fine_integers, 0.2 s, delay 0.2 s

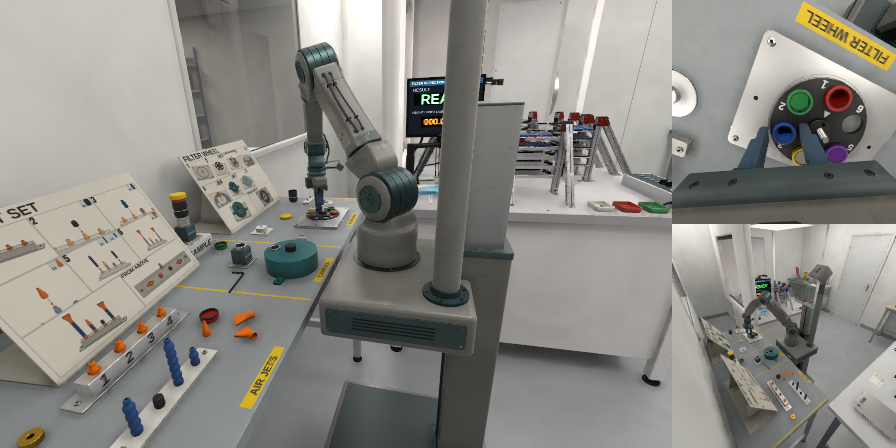R 362 -387 35, 0 0 -100, -52 86 0, 39. Base. Camera -36 757 420, 26 -90 -35, -96 -26 -5
36236,-38740,3527,8439,-30256,39,3930,0,0,0

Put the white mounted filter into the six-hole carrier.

36240,-38743,4108,8442,-30254,41,4395,-2,2,-2
